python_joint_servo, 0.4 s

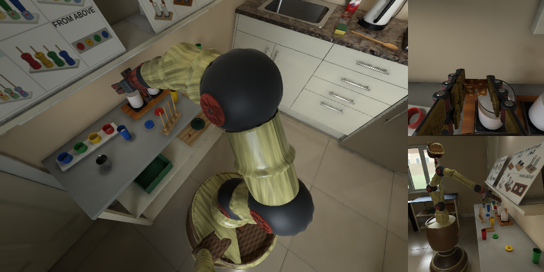R joints 1 -15 46 93 84 15 -94, 712 63 180, 80 25 -55, 30 -95 0, 34. Torso joints 28. Base. Camera 27 147 685, 40 -34 -85, -65 -76 0
arm.servo_j([0.014, -0.269, 0.800, 1.619, 1.469, 0.264, -1.645])
arm.gripper.move(0.034)
torso.move(0.028)
base.move(0.000, 0.000, 0.000)

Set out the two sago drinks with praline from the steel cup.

arm.servo_j([0.018, -0.271, 0.805, 1.617, 1.471, 0.267, -1.649])
arm.gripper.move(0.031)
